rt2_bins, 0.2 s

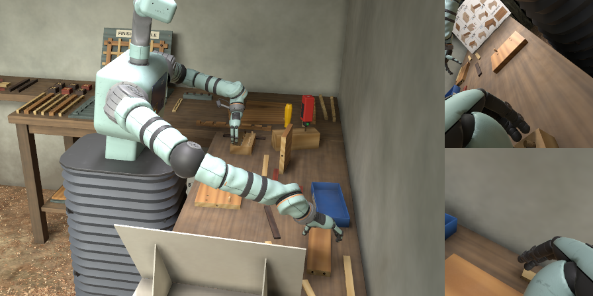R 661 -311 66, 2 42 -91, 100 -4 0, 81, tips 13 -7 104, 18 87 105, 3 87 105. L 322 345 58, 0 -2 -100, -17 98 -2, 18, tips 13 -24 104, 18 -54 105, 3 -55 105. Base. Camera 549 -1581 893, -13 90 -41, 99 15 2

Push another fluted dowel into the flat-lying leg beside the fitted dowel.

0 128 128 128 128 128 128 0 128 128 128 128 128 128 128 128 128 128 128 124 128 128 128 199 128 128 128 128 128 128 128 128 128 128 128 128
